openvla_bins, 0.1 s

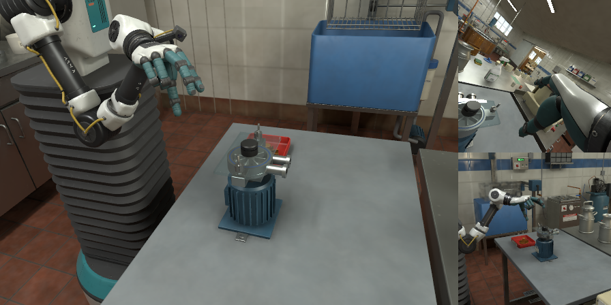R -80 -96 614, 40 92 -6, 38 -23 -90, 96, tips 15 -12 123, 24 106 124, 7 107 125, -10 40 66, -21 39 59. Base. Camera 552, -6 -84 -53

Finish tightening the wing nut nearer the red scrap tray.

done
